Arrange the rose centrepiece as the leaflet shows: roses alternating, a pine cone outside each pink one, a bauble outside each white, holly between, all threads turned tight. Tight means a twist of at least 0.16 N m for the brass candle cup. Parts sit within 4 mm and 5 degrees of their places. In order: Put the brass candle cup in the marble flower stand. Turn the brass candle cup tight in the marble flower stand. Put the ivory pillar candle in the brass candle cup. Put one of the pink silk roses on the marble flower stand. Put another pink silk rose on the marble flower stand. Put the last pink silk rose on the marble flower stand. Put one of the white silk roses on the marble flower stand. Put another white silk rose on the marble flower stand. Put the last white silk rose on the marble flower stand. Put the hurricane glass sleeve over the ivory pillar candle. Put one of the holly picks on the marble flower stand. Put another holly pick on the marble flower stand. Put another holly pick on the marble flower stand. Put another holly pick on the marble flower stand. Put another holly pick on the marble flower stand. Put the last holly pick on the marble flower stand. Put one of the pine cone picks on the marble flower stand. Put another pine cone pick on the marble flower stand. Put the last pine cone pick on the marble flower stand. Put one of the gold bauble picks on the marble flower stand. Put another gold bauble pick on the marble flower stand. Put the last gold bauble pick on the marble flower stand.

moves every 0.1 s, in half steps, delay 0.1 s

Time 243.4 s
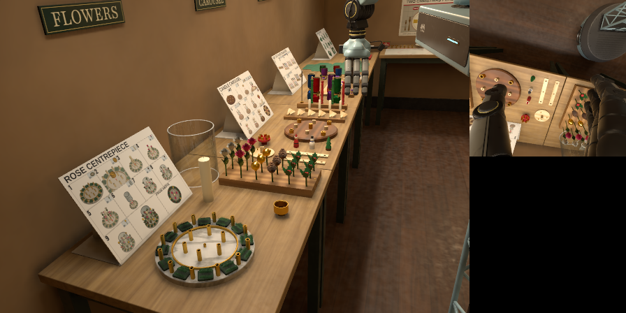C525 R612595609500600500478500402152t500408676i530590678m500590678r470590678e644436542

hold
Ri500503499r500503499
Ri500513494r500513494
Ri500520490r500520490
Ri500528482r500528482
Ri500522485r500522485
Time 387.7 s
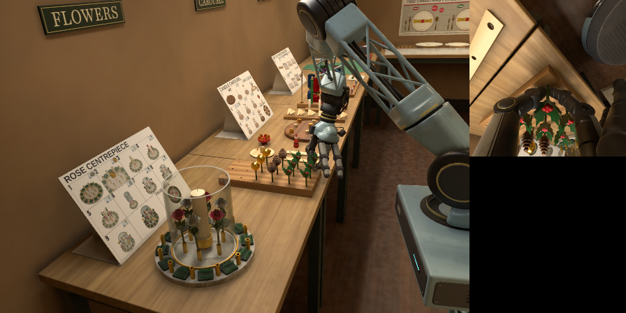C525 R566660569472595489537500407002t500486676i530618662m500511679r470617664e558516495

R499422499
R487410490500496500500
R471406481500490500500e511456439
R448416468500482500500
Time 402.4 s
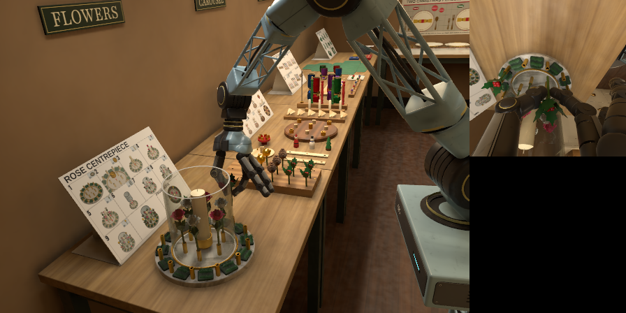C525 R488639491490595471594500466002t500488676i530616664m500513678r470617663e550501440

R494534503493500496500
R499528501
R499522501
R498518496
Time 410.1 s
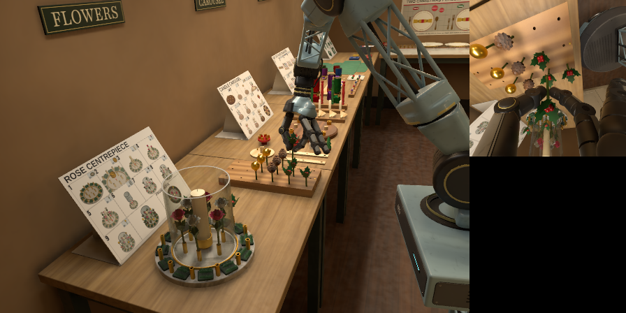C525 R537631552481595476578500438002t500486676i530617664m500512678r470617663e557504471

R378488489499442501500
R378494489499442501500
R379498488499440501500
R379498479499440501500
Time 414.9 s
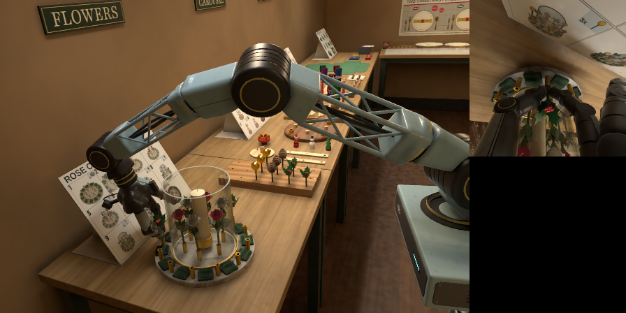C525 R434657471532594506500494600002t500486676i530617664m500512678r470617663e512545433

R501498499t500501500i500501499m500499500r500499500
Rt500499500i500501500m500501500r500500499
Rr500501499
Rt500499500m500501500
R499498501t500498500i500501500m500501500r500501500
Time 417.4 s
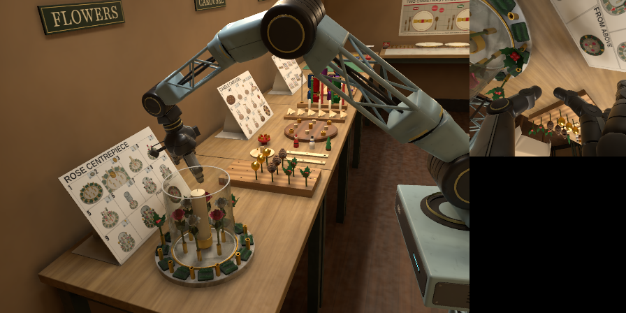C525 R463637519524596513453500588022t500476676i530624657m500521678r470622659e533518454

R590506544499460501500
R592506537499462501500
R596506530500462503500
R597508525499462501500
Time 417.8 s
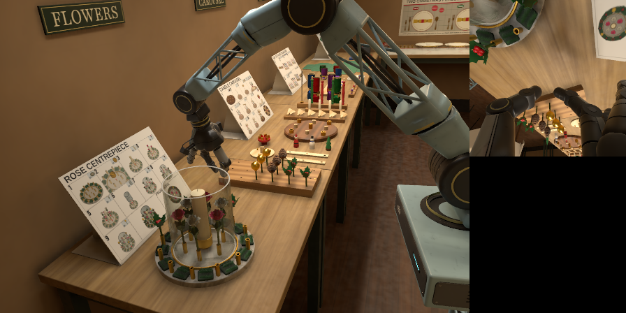C525 R479639527519597517433500574022t500476676i530624657m500521678r470622659e542510457

R600508517499460501500
R599506511499460501500
R602506506499462501500
R602506503497462500500
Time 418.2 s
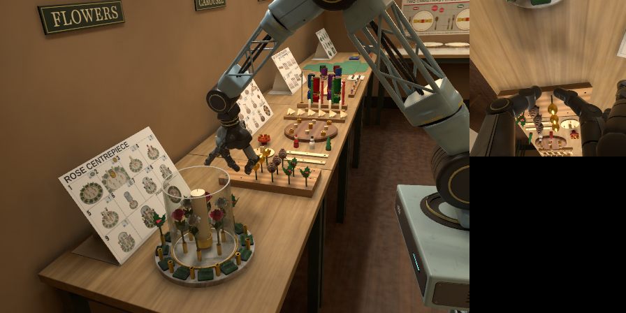C525 R501640530512597521413499550022t500476676i530624657m500521678r470622659e560498458

R602508497497462500500
R600506493497462500500
R602506491497462500500
R600508493497462500500
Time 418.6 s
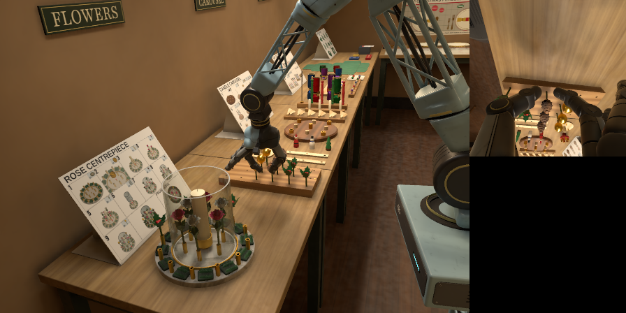C525 R521642529505597522403500524022t500476676i530624657m500521678r470622659e575490459

R603510493497462500500
R606510493499462499500
R609512493499466499500
R603516493499474499500
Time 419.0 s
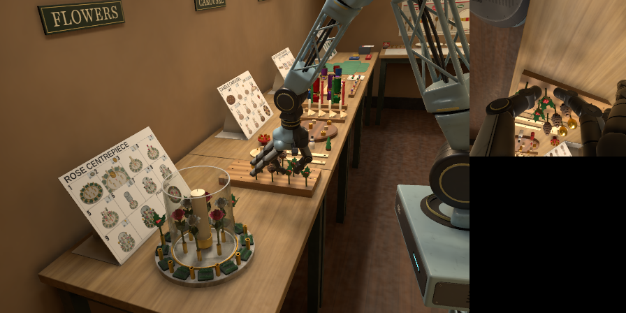C525 R542644528499598522400500498022t500476676i530624657m500521678r470622659e589485459

R580524493497484500500
R551532501499490499500
R522548523499494499500
R504560542
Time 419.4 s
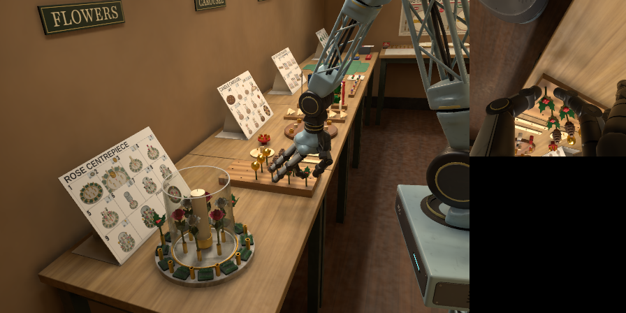C525 R554650529497598521401500488022t500476676i530624657m500521678r470622659e592486463

R497560550
R496546545
R497526530
R498514520
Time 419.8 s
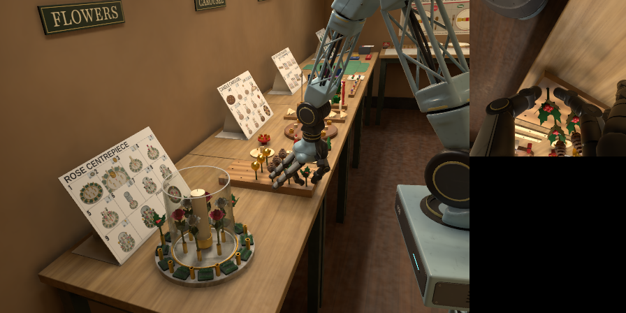C525 R554660538498598520401500489022t500476676i530624657m500521678r470622659e585492475

R499508510
R500506506
hold
hold
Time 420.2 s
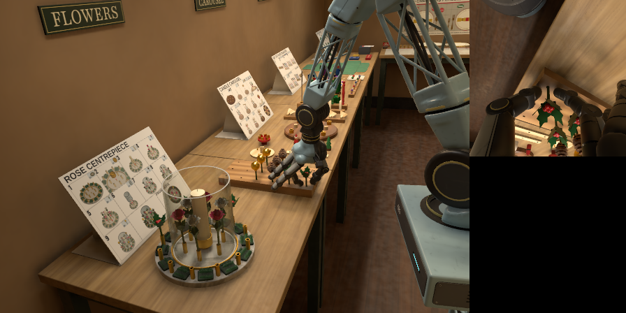C525 R553662539498598520401500489022t500476676i530624657m500521678r470622659e584493477

hold
Rt500503500m500497500r500502498
R499498501t500504500m500496500
hold
Rt500504500m500496500r500503497
Rt500504500m500496500
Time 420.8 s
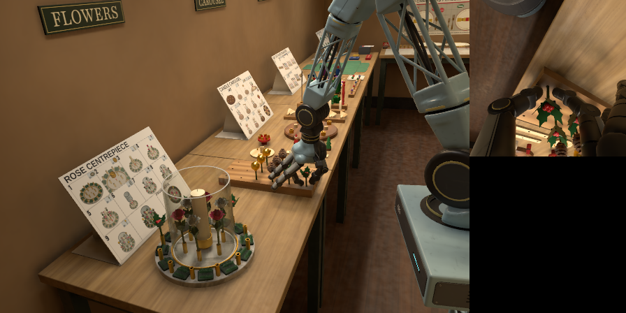C525 R553661539498598520401500489016t500479676i530624657m500518678r470621660e584493477

Rt500504500m500496500
Rt500504500m500496500
Rt500504500m500496500
Rt500504500m500496500
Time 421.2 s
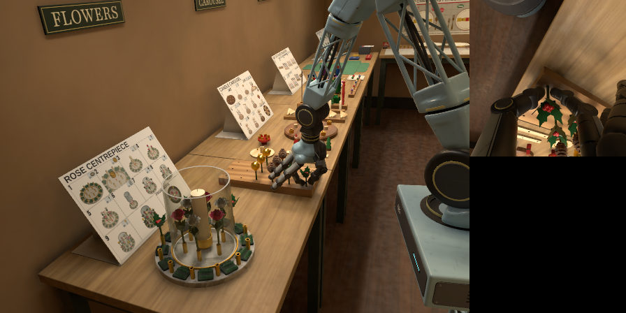C525 R553661539498598520401500489006t500484675i530624657m500514678r470621660e584493477

Rt500504500m500496500
Rt500501500m500499500
R500498500i500497503m500497499r500502498
R500484500i500495504r500500499
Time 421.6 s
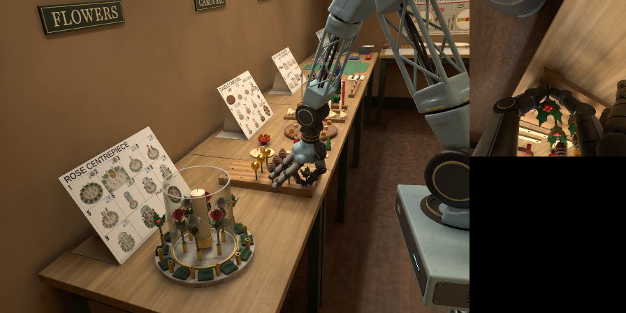C525 R553661539498598520401500489003t500486676i530624657m500512679r470621660e584493477

R499466499t500502499i500494505m500496498
R499444499i500495504r500501499
R498432493
R489436471500496500500
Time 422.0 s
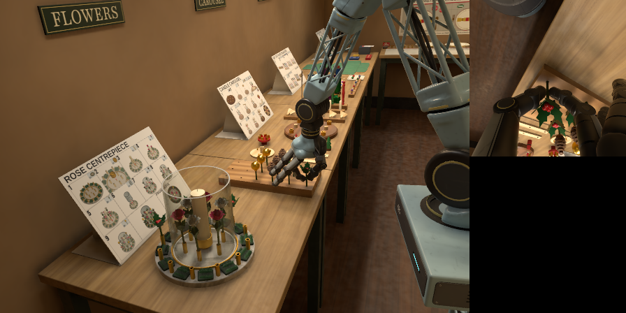C525 R553653539498598520401500489003t500486676i530618662m500511678r470616664e590488470

R478450441500490500500i500498501m500497499r500503497
R468466415499480499500
R465474403499472499500
R465480401500464500500
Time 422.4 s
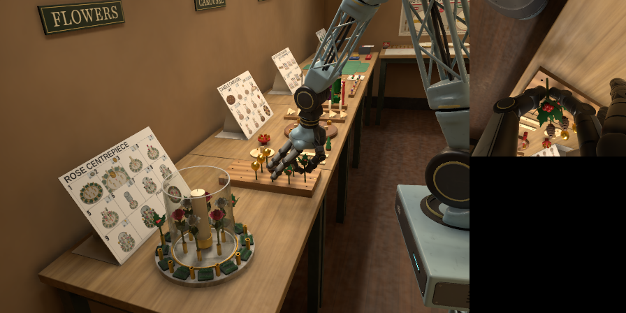C525 R548644527496598520402500479003t500486676i530616664m500512678r470615665e597483458

R463484402500462500500
R460486405499460499500
R458486408497460500500
R452484411499460501500
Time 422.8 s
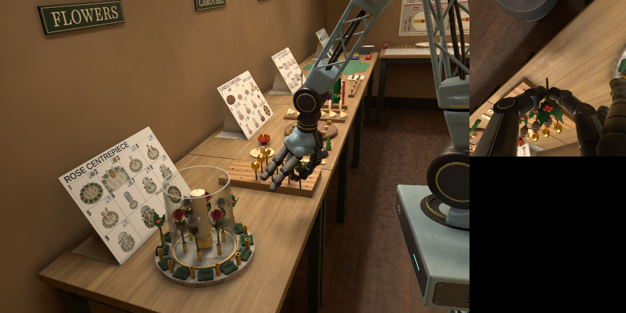C525 R542641509492598519410501457003t500486676i530616664m500512678r470614666e601481451

R448484412499460501500
R441486417499458499500
R437488421497460500500
R431486424497460500500
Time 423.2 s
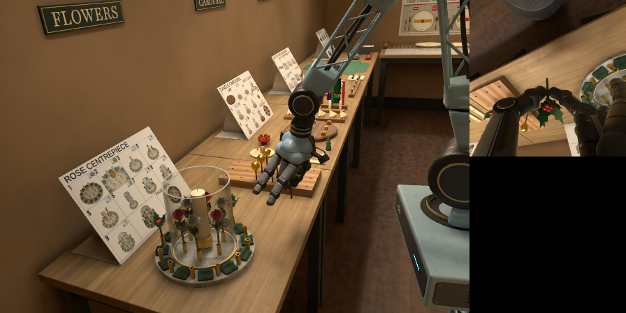C525 R530637490487598516428501431003t500486676i530616664m500512678r470614666e604480444

R430486426499460501500
R423486430499458501500
R420488433499460501500
R417490430497466500500
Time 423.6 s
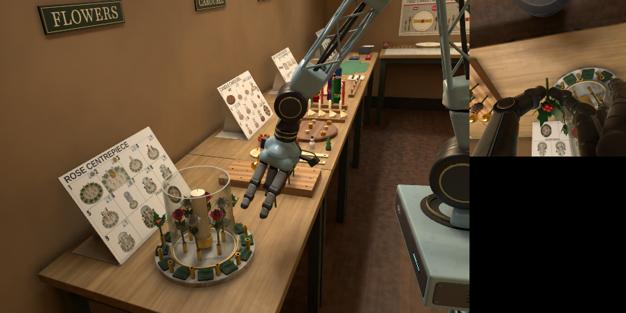C525 R516634475483598511450501414003t500486676i530616664m500512678r470614666e600480443

R419496432497472500500
R430506443499482501500
R451516459499490501500
R474520478
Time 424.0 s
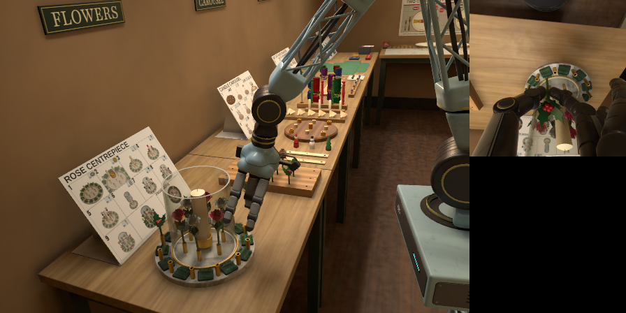C525 R501634462482598508465501406003t500486676i530616664m500512678r470614666e591482445

R490518490
R500514500
R500508500
hold
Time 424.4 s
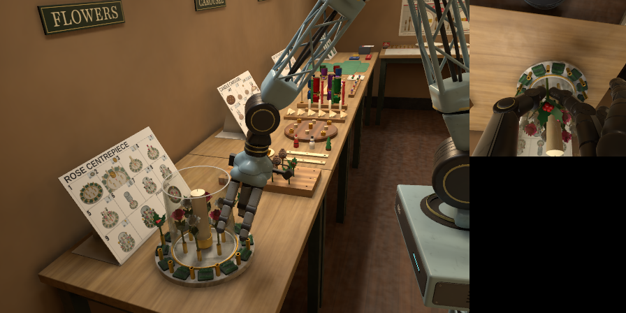C525 R499638460481598507466500406003t500486676i530616664m500512678r470614666e588483446

hold
hold
R503514500497500503500
R503530500496500504500
R503538503495500506500
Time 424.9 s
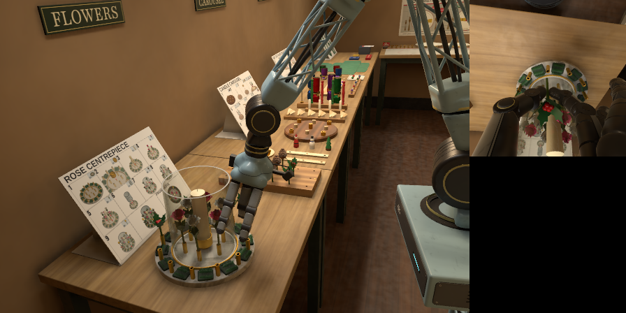C525 R499640460480598506466498406003t500486676i530616664m500512678r470614666e587484448

R500534503496500507500
R501528501
R500524500
R497520500
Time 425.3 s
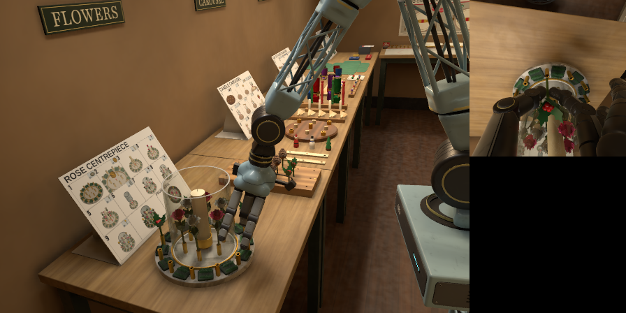C525 R499646460477597504466495406003t500486676i530616664m500512678r470614666e584485450

R496518502
R499520501
R500524500
R500530500
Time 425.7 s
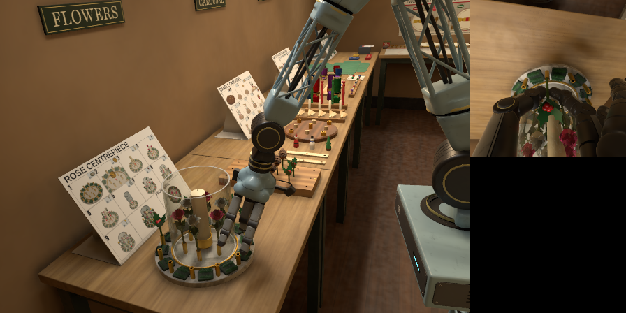C525 R499651461477597504466495406003t500486676i530616664m500512678r470614666e578487451

R500530500
R501528499
R501520499
R501510499
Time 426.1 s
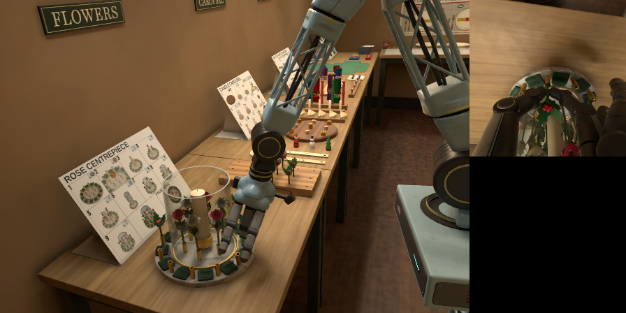C525 R498656460477597503466495406003t500486676i530616664m500512678r470614666e573489452

hold
hold
hold
Rm500498499r500505496
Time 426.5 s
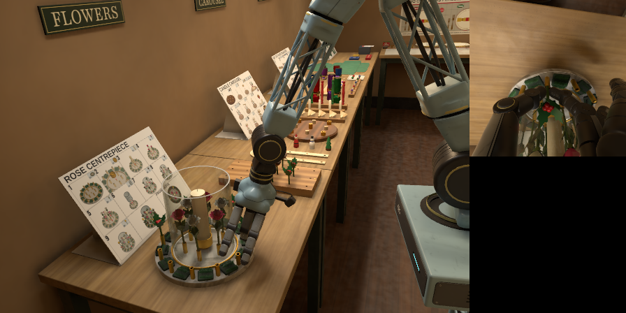C525 R499657460476597504466495406002t500486676i530616664m500512678r470614666e573490452

R500498500t500501500m500499500r500502499
Rt500499500m500501500r500501500
hold
Rt500499500m500501500r500499501
R501498501t500498500m500501500
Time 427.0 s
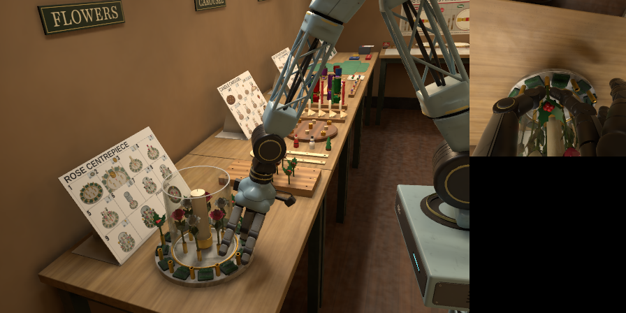C525 R499657460477597504466495406004t500485676i530616664m500513678r470615665e573490452

R511488497504500496500t500496500m500503500
R522476491507500490500t500493500i500503498m500507500r500504497
R540456480t500493500i500506496m500508500r500507494
R552444480503500497500i500507495m500506500r500508493
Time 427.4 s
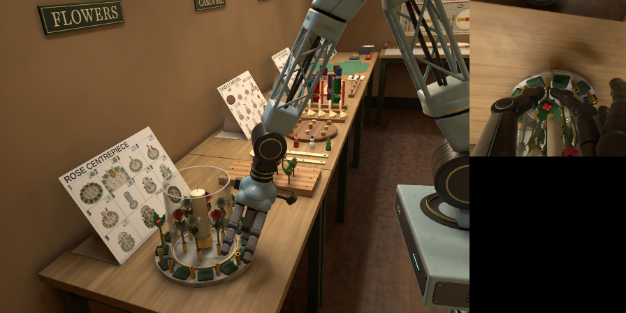C525 R501654459480598506466499406013t500481676i530617663m500517678r470615665e578487447

R549438489i500505496
R534446499
R525464532t500499500i500502498r500508493
R527482561500502497500
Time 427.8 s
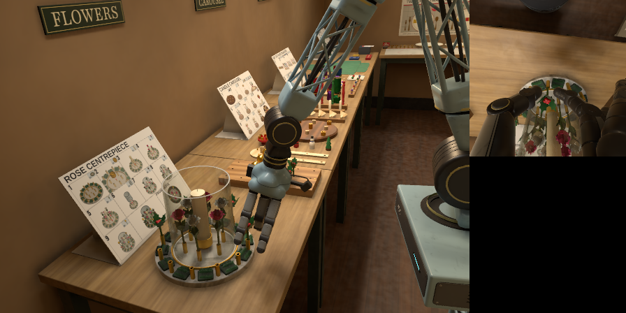C525 R510642458480598507466500406021t500477676i530623658m500521678r470618663e593482443

R536494587500510500500r500505496
R538498597501520501500r500504497
R538500594501530501500
R532502585501536501500r500501499
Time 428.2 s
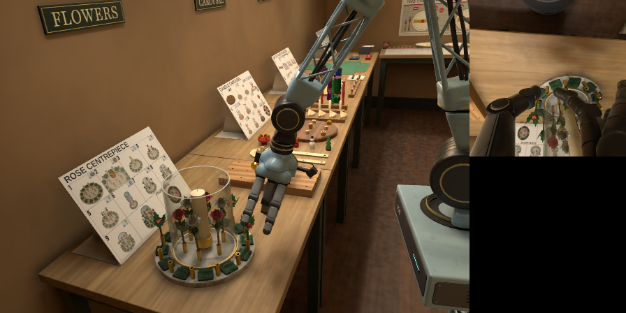C525 R517641475480598509458500409022t500476676i530624657m500521678r470624658e597481447

R531504578503540503500
R532502577503540503500r500501499
R530502576504540501500
R529504577504538501500
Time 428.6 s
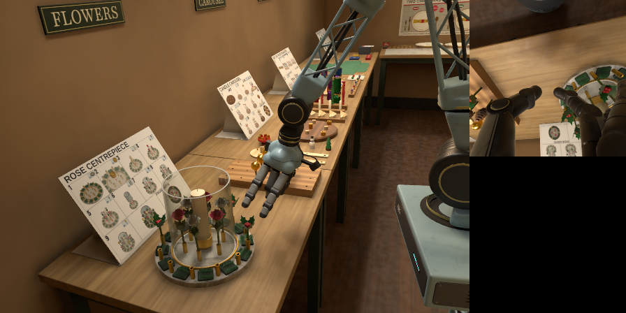C525 R523642491482597514435499424022t500476676i530625657m500521678r470623658e597481449

R530506576506538503500
R532506577506540503500
R530506576504540501500
R528506576504538501500
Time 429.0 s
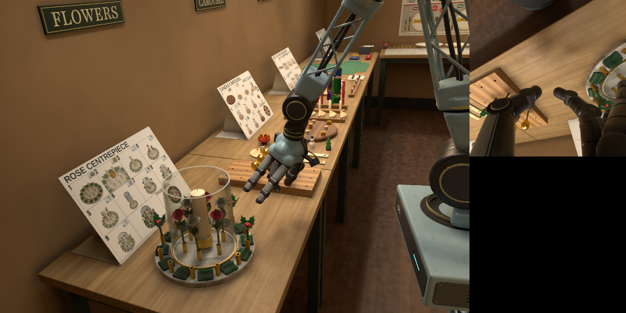C525 R530643506485597521417500444022t500476676i530625657m500521678r470623658e594482451

R528506576504538501500
R529508574504538501500
R531510576506538500500
R529514577506536500500
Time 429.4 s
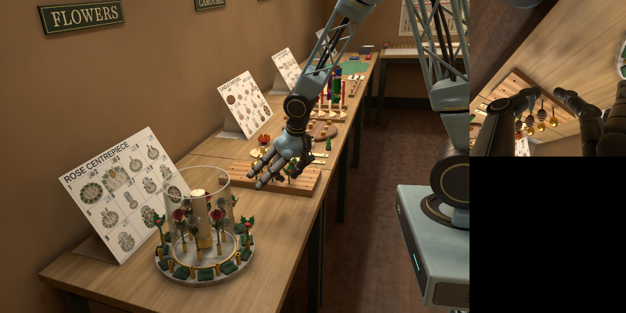C525 R535644520490596526406499465022t500476676i530625657m500521678r470623658e591484454

R523522563506530500500
R516534550503520500500
R506550547503512500500
R497560552
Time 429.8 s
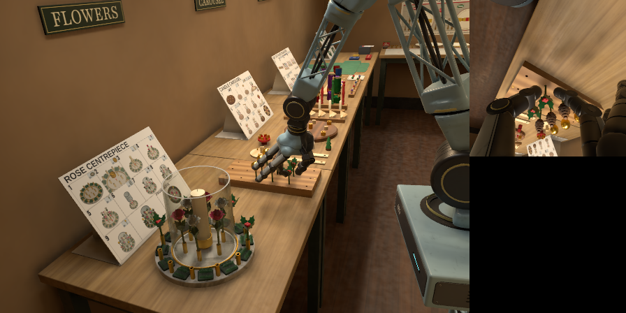C525 R540650534496595529401500486022t500476676i530625657m500521678r470623658e580489462

R493556551
R496542543500500500500
R498526528
R498516517
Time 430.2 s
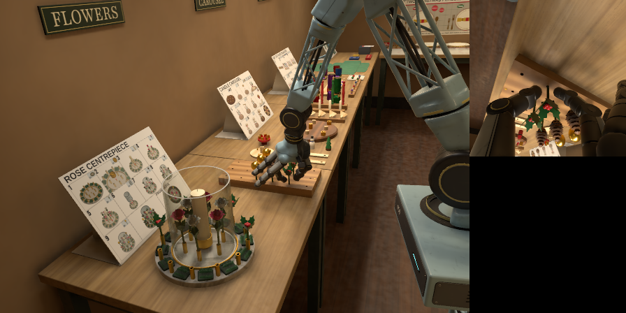C525 R539659543497595530401500488022t500476676i530625657m500521678r470623658e573494470

R499508507
R499504504
hold
hold
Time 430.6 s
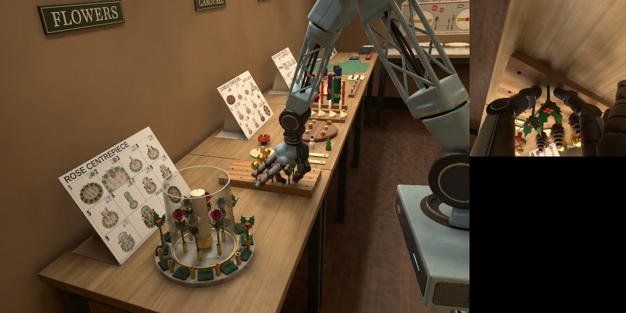C525 R539662545497595530401500488022t500476676i530625657m500521678r470623658e571496473

hold
R499498499t500502500m500498500
R497496500t500505500m500495500
Rm500495500
Rt500505500m500494500
Rt500505500m500494500
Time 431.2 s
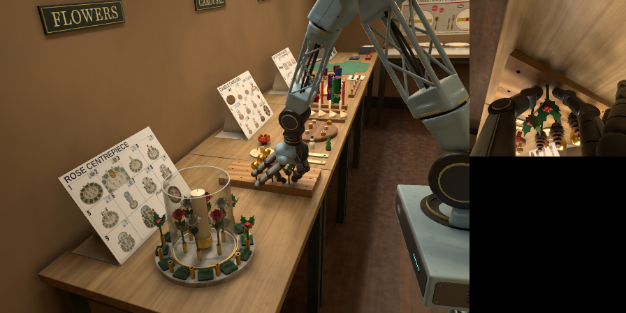C525 R538661545496595530401500488014t500480676i530625657m500517678r470623658e571496473

Rt500505500m500494500
Rt500505500m500494500
Rt500505500m500494500
Rt500501500m500498499
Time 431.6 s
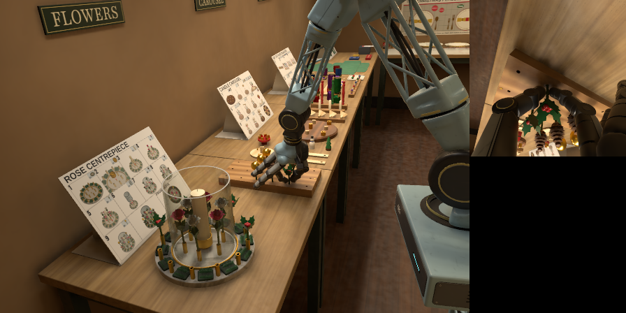C525 R538661545496595530401500488004t500485676i530625657m500512679r470623658e571496473

Rt500501499i500497503m500496498r500499500
Ri500495504r500498501
R500498500t500502499i500494505m500497498r500498501
R500482500i500496503r500501499
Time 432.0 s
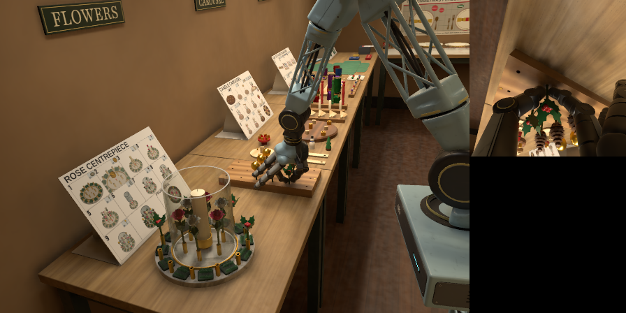C525 R538661545496595530401500488003t500485676i530621660m500511678r470618663e571496473

R500464500i500497503
R501438499
R501418496
R500400489i500501499m500497499r500503497
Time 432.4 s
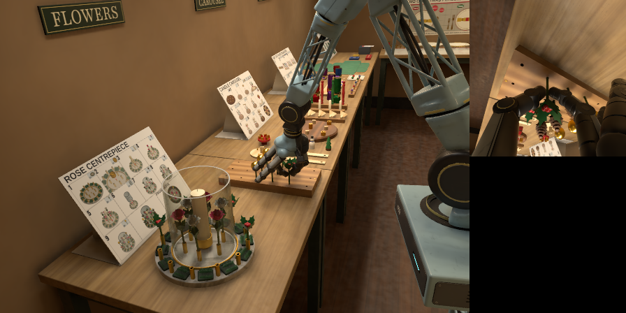C525 R538650545496595530401500488003t500485676i530618663m500511678r470616664e580491467

R498392476
R494396456
R493404438
R491420420
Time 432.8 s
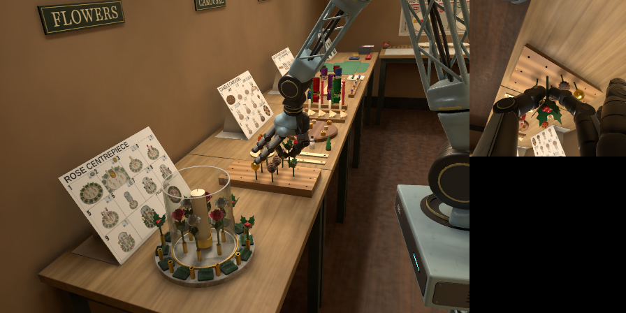C525 R538629537496595530401499488003t500485676i530616664m500511678r470614666e595483454

R489434407499498499500
R486450396
R485462390
R483472387
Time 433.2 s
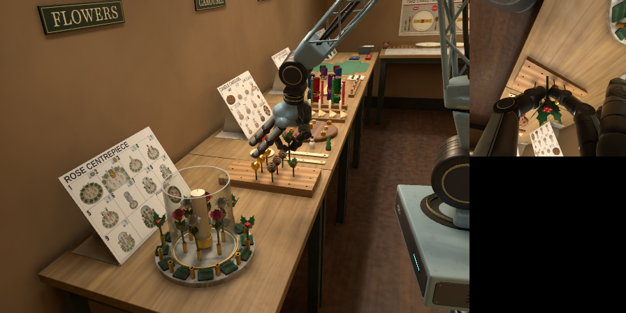C525 R535618517496595530401500487003t500485676i530616664m500511678r470614666e609479441

R481478386499498499500
R475480386
R470482386500498500500
R461482389
